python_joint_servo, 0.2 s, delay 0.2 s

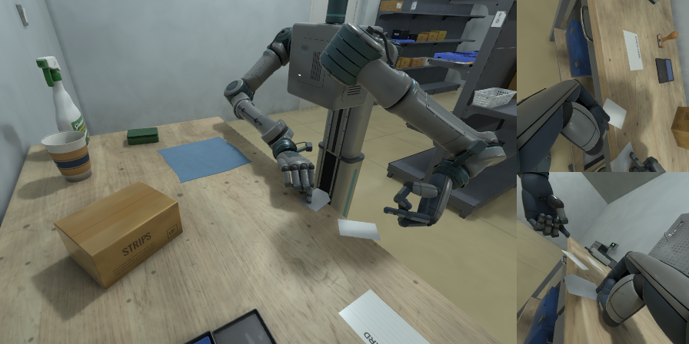R joints 55 1 90 87 3 19 -136, 393 348 6, 17 61 -77, 22 74 64, 0, tips 22 45 80, 18 50 119, 6 36 87, -9 31 78, -19 32 71. L joints 101 20 -65 125 -110 138 98, 296 487 41, 78 -59 -22, -28 -64 72, 0, tips 21 -45 80, 18 -50 119, 6 -36 86, -9 -31 78, -20 -32 71. Torso joints 829. Camera 754 708 383, -45 -73 -52, -86 51 3
right.servo_j([0.954, 0.023, 1.580, 1.522, 0.060, 0.340, -2.376])
right.gripper.move(0.000)
right.move_thumb(0.022, 0.045, 0.080)
right.move_index(0.018, 0.050, 0.119)
right.move_middle(0.006, 0.036, 0.087)
right.move_ring(-0.009, 0.031, 0.078)
right.move_little(-0.019, 0.032, 0.071)
left.servo_j([1.761, 0.356, -1.126, 2.173, -1.917, 2.401, 1.707])
left.gripper.move(0.000)
left.move_thumb(0.021, -0.045, 0.080)
left.move_index(0.018, -0.050, 0.119)
left.move_middle(0.006, -0.036, 0.086)
left.move_ring(-0.009, -0.031, 0.078)
left.move_little(-0.020, -0.032, 0.071)
torso.move(0.829)

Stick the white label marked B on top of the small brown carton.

right.servo_j([0.953, 0.020, 1.578, 1.515, 0.061, 0.338, -2.376])
right.move_thumb(0.021, 0.045, 0.080)
right.move_index(0.018, 0.048, 0.118)
right.move_middle(0.006, 0.036, 0.088)
right.move_ring(-0.009, 0.032, 0.078)
left.servo_j([1.663, 0.299, -1.157, 2.112, -1.997, 2.414, 2.027])
left.move_thumb(0.021, -0.046, 0.081)
left.move_little(-0.019, -0.032, 0.071)
